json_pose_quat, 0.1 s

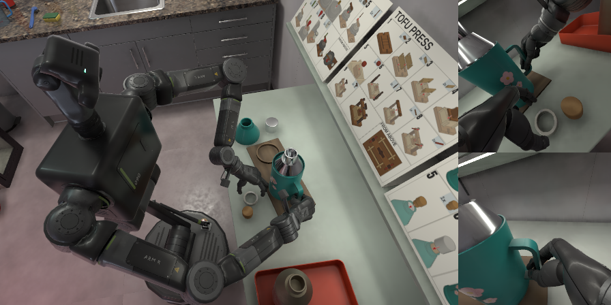R 553 112 896, -24 67 -70, 94 34 0, 0, tips 15 41 124, 24 50 125, 6 50 126, -10 41 60, -22 41 54. L 381 122 871, 2 -14 -99, -99 -11 0, 72, tips 15 -3 125, 23 -91 125, 6 -91 125, -10 -41 66, -21 -40 59. Base. Camera 444 -368 1849, -15 56 -82, 98 17 -7
{"right": {"position": [0.553, 0.112, 0.896], "rotation": [0.314, -0.529, -0.757, -0.221], "gripper": 0.000, "thumb": [0.015, 0.041, 0.124], "index": [0.024, 0.050, 0.125], "middle": [0.006, 0.050, 0.126], "ring": [-0.010, 0.041, 0.060], "little": [-0.022, 0.041, 0.054]}, "left": {"position": [0.381, 0.122, 0.871], "rotation": [0.047, 0.742, -0.666, 0.054], "gripper": 0.072, "thumb": [0.015, -0.003, 0.125], "index": [0.023, -0.091, 0.125], "middle": [0.006, -0.091, 0.125], "ring": [-0.010, -0.041, 0.066], "little": [-0.021, -0.040, 0.059]}, "base": [0.000, 0.000, 0.000]}

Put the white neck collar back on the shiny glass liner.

{"right": {"position": [0.553, 0.112, 0.895], "rotation": [0.314, -0.529, -0.757, -0.220], "thumb": [0.015, 0.045, 0.123], "index": [0.023, 0.046, 0.124], "middle": [0.006, 0.048, 0.124], "little": [-0.022, 0.041, 0.055]}, "left": {"position": [0.381, 0.121, 0.869], "rotation": [0.046, 0.742, -0.667, 0.053], "gripper": 0.073, "thumb": [0.015, -0.002, 0.124], "index": [0.024, -0.091, 0.125], "ring": [-0.010, -0.040, 0.065], "little": [-0.021, -0.039, 0.058]}}
